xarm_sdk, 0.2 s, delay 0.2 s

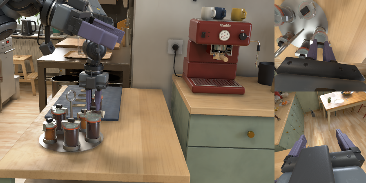R 526 -291 1227, 93 -9 -36, -10 -100 1, 94. L 435 107 935, -1 0 -100, 99 -13 -1, 21. Base. Camera 563 -953 1302, 2 96 -28, 100 -1 4
right.set_servo_cartesian([526.2, -291.1, 1226.7, 179.2, -68.9, -4.8])
right.set_gripper_position(850)
left.set_servo_cartesian([435.1, 107.1, 935.5, -179.6, 0.2, 82.7])
left.set_gripper_position(188)
base.move(0.0, 0.0, 0.0)

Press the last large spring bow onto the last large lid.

right.set_servo_cartesian([526.1, -290.9, 1226.9, 179.2, -68.9, -4.8])
left.set_servo_cartesian([435.2, 106.8, 925.4, -179.6, 0.2, 82.7])
left.set_gripper_position(0)
base.move(0.1, 0.1, 0.0)
